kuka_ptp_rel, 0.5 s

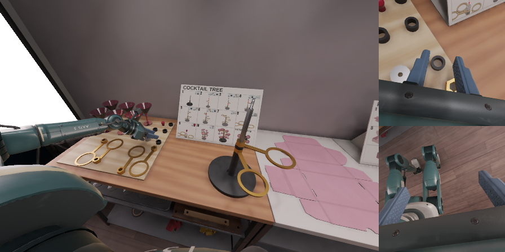R joints 145 72 -97 139 -43 106 -107, 215 -250 306, 0 0 -100, 0 -100 0, 110. L joints 45 86 -62 96 -66 29 -37, 507 432 77, 66 -35 -66, -47 -88 0, 38. Torso joints 329. Base. Head 25 34. Camera 109 38 496, 75 35 -56, 43 -90 0

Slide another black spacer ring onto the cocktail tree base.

R: PTP_REL {A1 0.04, A2 0.05, A3 0.02, A4 0.06, A5 0.04, A6 0.01, A7 0.02}
L: PTP_REL {A1 2.30, A2 -5.16, A3 -7.20, A4 -5.00, A5 1.72, A6 -4.14, A7 -4.51}
